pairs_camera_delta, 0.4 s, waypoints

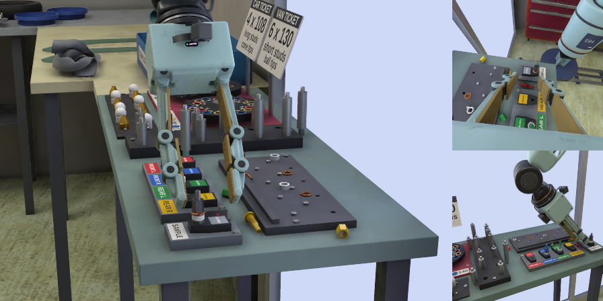R -27 48 1039, 14 92 -37, -98 7 -20, 63. Camera 1208, 0 -96 -29

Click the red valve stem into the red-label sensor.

position x=+0 y=+24 z=+7 grip=+1
